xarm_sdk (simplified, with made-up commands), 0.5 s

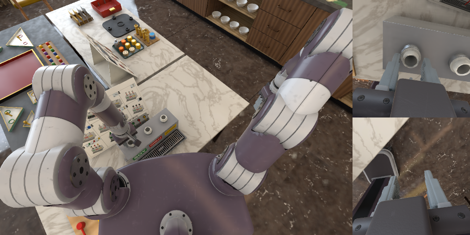R 331 -457 1069, -1 0 -100, 1 -100 0, 48. L 299 173 944, -1 1 -100, 54 -84 -1, 40. Base. Camera 5 -11 1695, 46 -7 -89, -15 -99 0
right.set_servo_cartesian([331.1, -457.0, 1069.3, -179.8, 0.4, 0.6])
right.set_gripper_position(438)
left.set_servo_cartesian([299.2, 173.0, 944.4, -179.5, 0.2, 32.4])
left.set_gripper_position(361)
base.move(0.0, 0.0, 0.0)

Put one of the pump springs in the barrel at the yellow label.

right.set_servo_cartesian([330.8, -457.3, 1069.2, -179.8, 0.3, 0.6])
left.set_servo_cartesian([301.8, 217.4, 973.2, -179.6, 0.2, 32.4])
